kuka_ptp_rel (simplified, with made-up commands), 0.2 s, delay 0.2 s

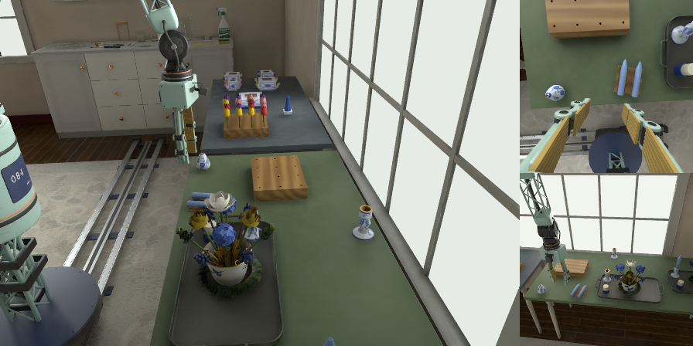R joints -5 40 123 -3 17 19, 661 55 155, 0 -1 -100, -19 -98 1, 74. Torso joints 158. Base. Camera 847 -1096 689, 4 88 -48, 100 -6 -3

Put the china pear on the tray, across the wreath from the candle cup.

PTP_REL {A1 -3.74, A2 1.10, A3 -2.12, A4 -0.25, A5 1.04, A6 0.81}
